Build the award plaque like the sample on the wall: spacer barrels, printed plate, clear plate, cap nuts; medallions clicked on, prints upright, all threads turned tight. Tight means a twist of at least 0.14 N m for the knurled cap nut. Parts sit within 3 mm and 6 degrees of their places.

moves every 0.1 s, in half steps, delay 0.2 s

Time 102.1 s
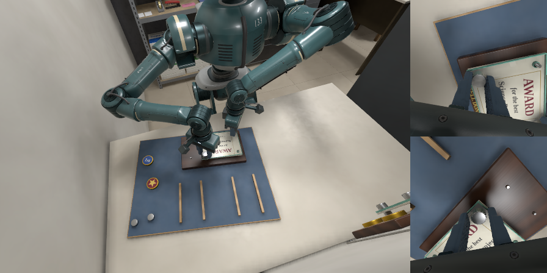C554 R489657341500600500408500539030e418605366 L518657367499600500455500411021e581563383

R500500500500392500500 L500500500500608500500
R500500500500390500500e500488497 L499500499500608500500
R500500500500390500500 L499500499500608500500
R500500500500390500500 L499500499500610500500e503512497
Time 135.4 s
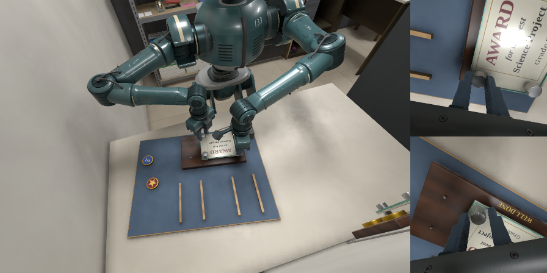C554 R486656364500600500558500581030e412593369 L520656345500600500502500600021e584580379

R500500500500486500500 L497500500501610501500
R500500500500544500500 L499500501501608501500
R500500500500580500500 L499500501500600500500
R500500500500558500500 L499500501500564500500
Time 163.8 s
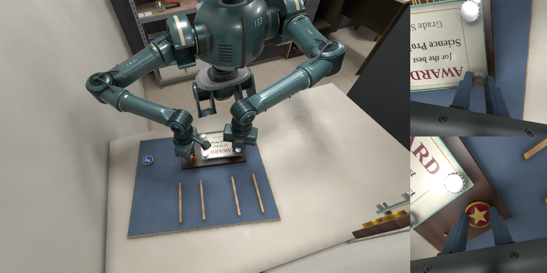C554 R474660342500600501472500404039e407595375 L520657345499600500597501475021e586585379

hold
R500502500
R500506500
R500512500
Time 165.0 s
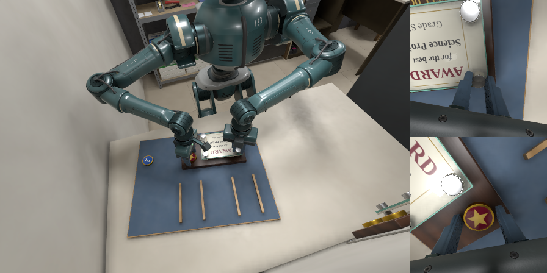C554 R474663342500600500472500404048e407596375 L520657345499600500597501475021e586585379

R500500500500500500490
R500500500500500500490
R500500500500500500490
R500498500
R500496500
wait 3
R500494500500500500510
R500494500500500500509
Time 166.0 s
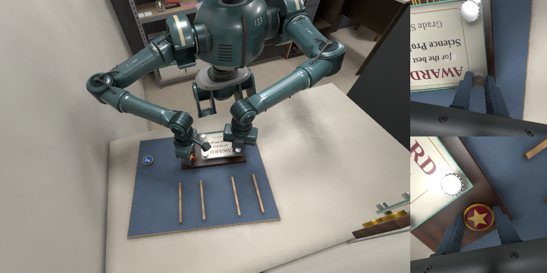C554 R474663342500600500472500404044e407596375 L520657345499600500597501475021e586585379

R500498500
hold
hold
hold
R500492500
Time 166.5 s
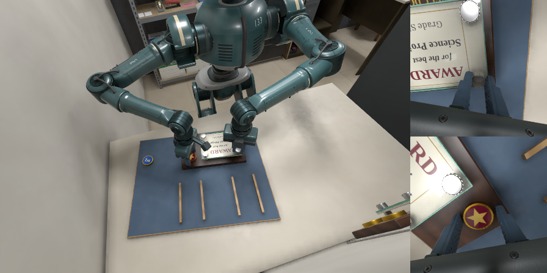C554 R474662342500600500472500404053e407596375 L520657345499600500597501475021e586585379

R500476500
R500462500
R500452500
R482458501500500500504
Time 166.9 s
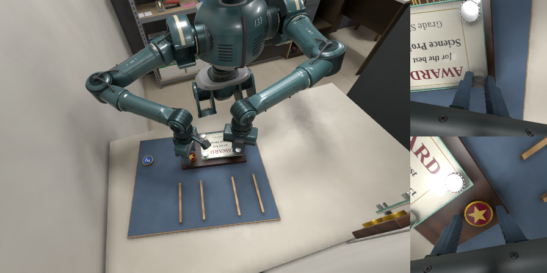C554 R474658342500600500472500404053e407595375 L520657345499600500597501475021e586585379

R453476500500498500500
R425494503
R407508501500496500500
R401516501500494500500
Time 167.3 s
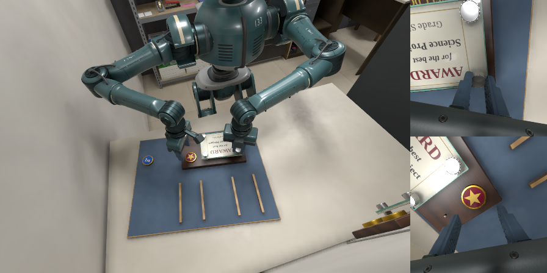C554 R467652342500600500473500404057e403592379 L520657345499600500597501475021e586585379

R401518501500494500500
R401518501500496500500
R402518499500496500500
R415516501
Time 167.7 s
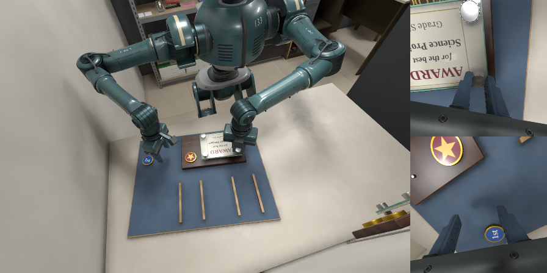C554 R442656343501600500476500403057e393588399 L520657345499600500597501475021e586585379

R432512501501498501500
R460506502501498501500
R486502500
hold
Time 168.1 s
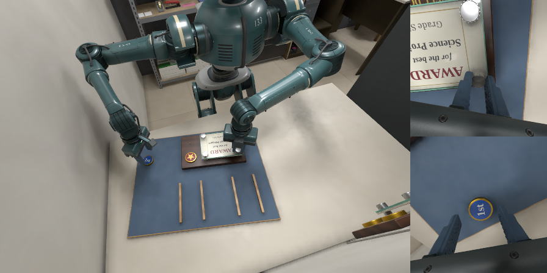C554 R427658343500600501478501402057e391585406 L520657345499600500597501475021e586585379

hold
hold
R500518500
R500538500
R500544500
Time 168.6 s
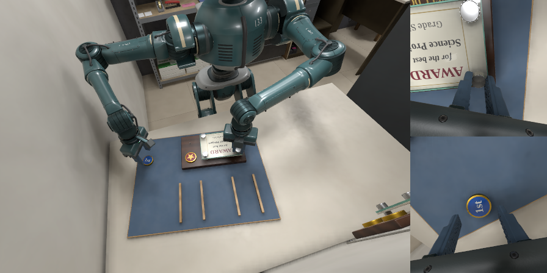C554 R427659343500600500478500402057e391585406 L520657345499600500597501475021e586585379

R501538499497498500500
R500526500
R500514500500500500500
hold
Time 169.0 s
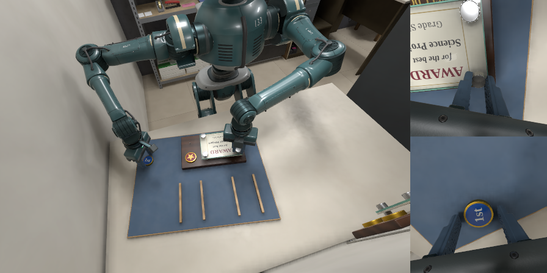C554 R427667343500600500479500402057e392586404 L520657345499600500597501475021e586585379

hold
R500502500500500500460
R500502500500500500460
R500502500500500500460
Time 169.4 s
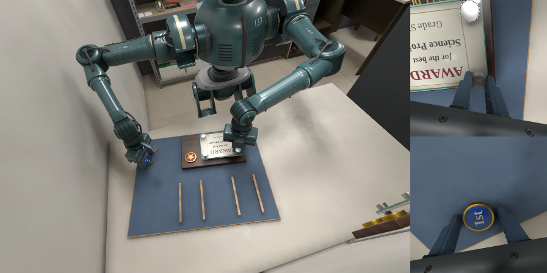C554 R427668343500600500479500402057e392586404 L520657345499600500597501475021e586585379

R500502500500500500460
R500502500500500500490
R500502500500500500490
R500502500500500500490
hold
R500498500
R500478500
R501458501500502500500
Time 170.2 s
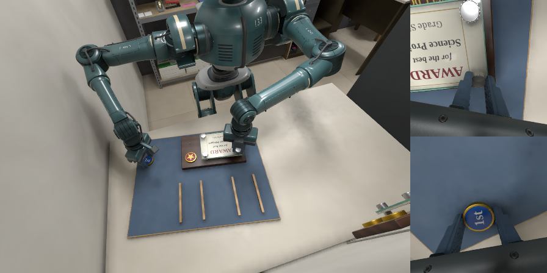C554 R427668343500600500479500402045e392586404 L520657345499600500597501475021e586585379

R508458503500514500500e495502513
R515468505500524500500
R518480507500532500500
R518490507500536500500
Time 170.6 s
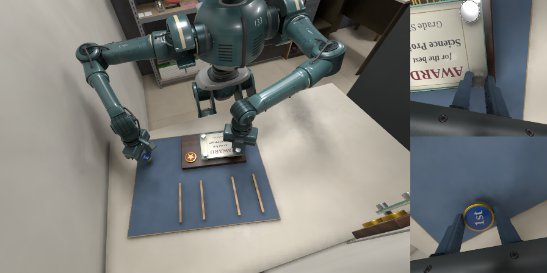C554 R428661343500600500472500404045e391586406 L520657345499600500597501475021e586586379

R518496507500536500500
R521498508500534500500
R521498508500536500500
R520498509500536500500
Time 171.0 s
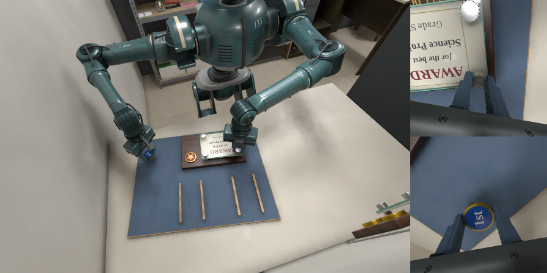C554 R432658345500600500448500415045e391586406 L520657345499600500597501475021e586586379

R520498509500536500500
R521498508500536500500
R521500508501536499500
R520500509501534499500
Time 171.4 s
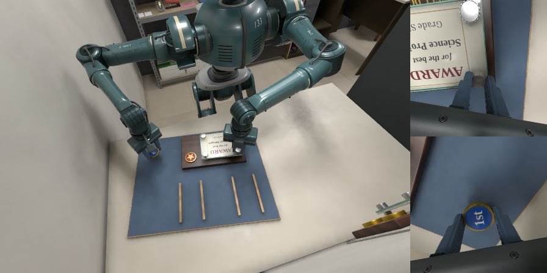C554 R437658347500600500426499432045e392587404 L520657345499600500597501475021e586586379

R520498509500534500500
R521498508500536500500
R520498506500536500500
R520498506500536500500
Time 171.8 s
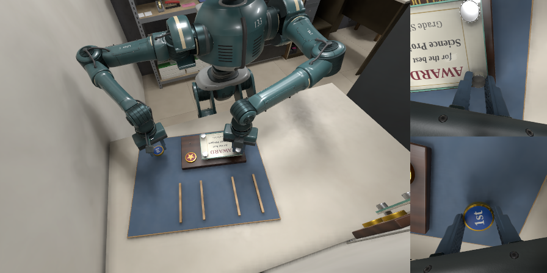C554 R441658349500600500411500455045e392587403 L520657345499600500597501475021e586586379

R521498508500536500500
R520498509500536500500
R520498509500536500500
R520498509500536500500
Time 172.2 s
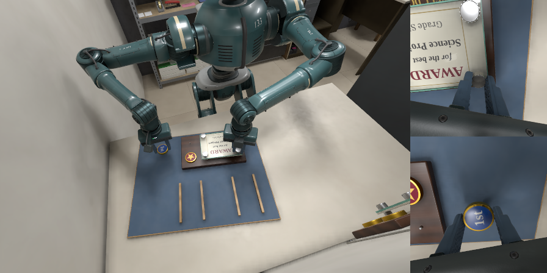C554 R446657350500600500402500481045e393588401 L520657345499600500597501475021e586586379

R521498508500536500500
R521498508500536500500
R518500507500536500500
R518500507500534500500
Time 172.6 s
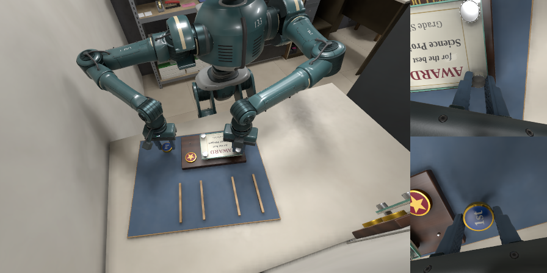C554 R450657352500600500400500505045e393588399 L520657345499600500597501475021e586586379

R521498508500534500500
R521498508500536500500
R520498509500536500500
R520498509500536500500e503498489
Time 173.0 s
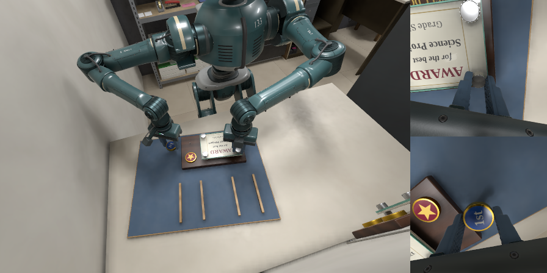C554 R454657353500600500405500532045e394589397 L520657345499600500597501475021e586586379

R521498508500536500500e505498485
R521498508500536500500e506502483
R520498506500536500500e505504485
R518498507500536500500e505504485
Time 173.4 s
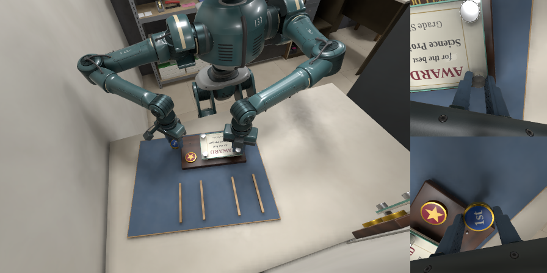C554 R460656355500600500420500560045e396590393 L520657345499600500597501475021e586585379

R520498509500536500500e506502486
R520498509500536500500
R520498509500534500500
R521498508500534500500
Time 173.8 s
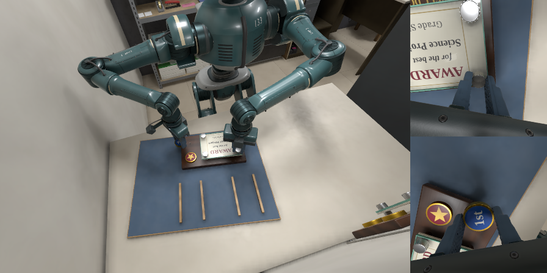C554 R464656357500600500440500580045e397591389 L520657345499600500597501475021e586585379

R520500506501536499500
R518500507501534499500
R515498507500528500500
R513498505500524500500
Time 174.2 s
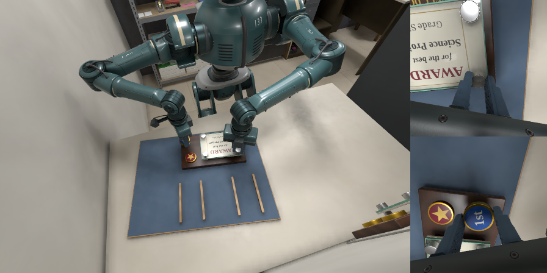C554 R468656359500600500463500593045e399592386 L520657345499600500597501475021e586585379

R513498505500522500500
R513500505500520500500
hold
hold
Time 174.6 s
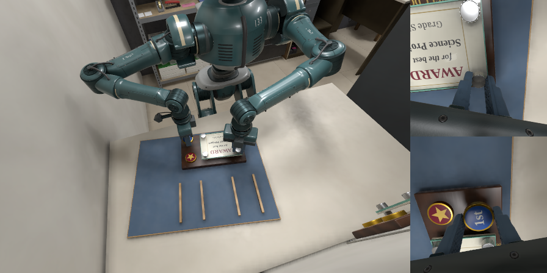C554 R471655360500600500479500598045e400592384 L520657345499600500597501475021e586585379

hold
R500512500
R500524500
R499526501
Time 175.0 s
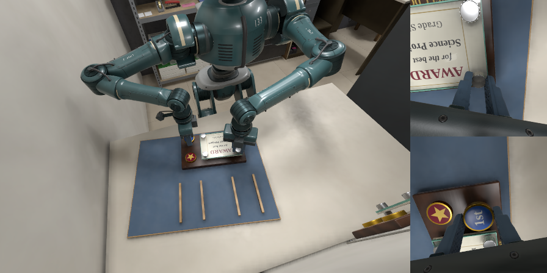C554 R472655360500600500483500599045e401593383 L520657345499600500597501475021e586585379

R499522501
R500516500
R501510499
R500508500
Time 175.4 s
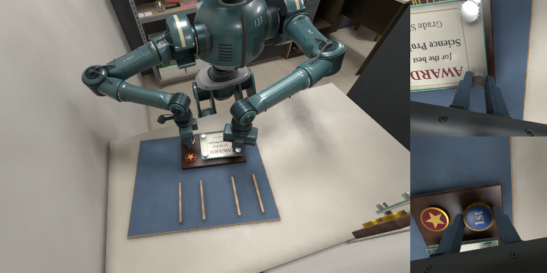C554 R472661360500600500483500599045e401594383 L520657345499600500597501475021e586585379

R500508500
R500508500
R500506500
hold
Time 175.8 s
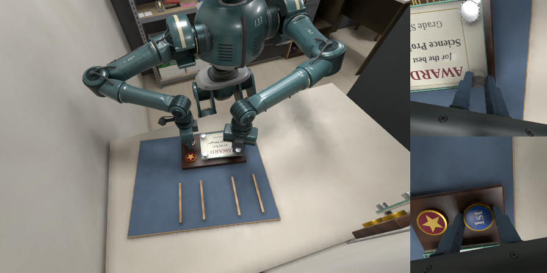C554 R472663360500600500483500599045e401595383 L520657345499600500597501475021e586585379

R500502500
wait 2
R500502500500500500510
R500500500500500500507
hold
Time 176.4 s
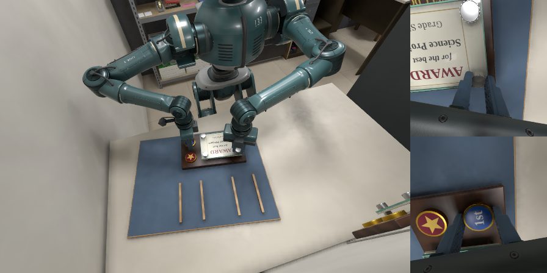C554 R472663360500600500483500599046e401595383 L520657345499600500597501475021e586585379

R500496500
R500486500
R500476500
R500482500
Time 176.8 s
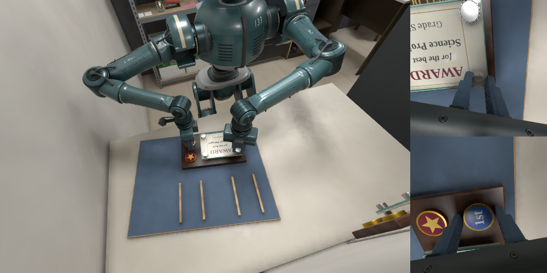C554 R472663360500600500483500599052e401595383 L520657345499600500597501475021e586585379

hold
hold
R499502499500500500480
hold
R500500500
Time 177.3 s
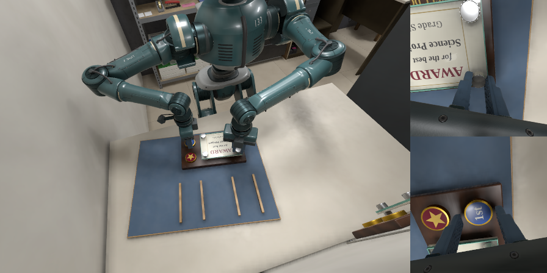C554 R472660360500600500483500599052e401594383 L520657345499600500597501475021e586585379

hold
hold
hold
R500504500
